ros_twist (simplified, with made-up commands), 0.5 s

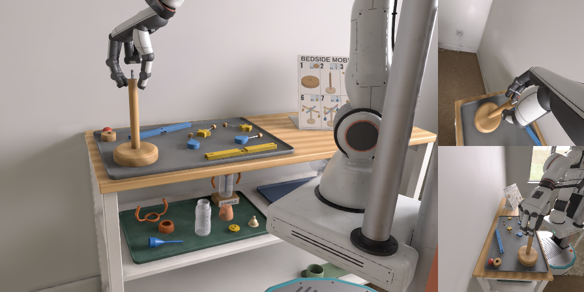R 606 273 234, 0 2 -100, 93 37 1, 35, tips 21 38 177, 34 94 178, 9 95 178, -14 57 94, -31 55 85. Camera -208 819 431, 62 -69 -36, -73 -68 4

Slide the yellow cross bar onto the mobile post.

twist: {linear: {x: 0.002, y: -0.004, z: 0.072}, angular: {x: 0.05, y: -0.11, z: -0.10}}
gripper: {position: 0.034}
thumb: {thumb_x: 0.000, thumb_y: 0.002, thumb_z: 0.000}
index: {index_x: 0.000, index_y: 0.000, index_z: 0.000}
middle: {middle_x: 0.000, middle_y: -0.002, middle_z: 0.000}
ring: {ring_x: 0.000, ring_y: 0.000, ring_z: 0.000}
little: {little_x: 0.000, little_y: 0.000, little_z: 0.000}
